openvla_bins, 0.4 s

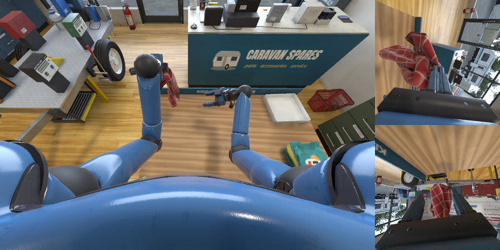R 117 -160 782, -79 3 62, -22 92 -33, 66. L -127 -278 603, 0 -41 91, 0 -91 -41, 2. Base. Head 0 62. Camera 873, 0 -47 -88

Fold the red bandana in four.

128 128 128 128 128 128 179 128 128 128 128 128 128 15 128 128 128 128 128
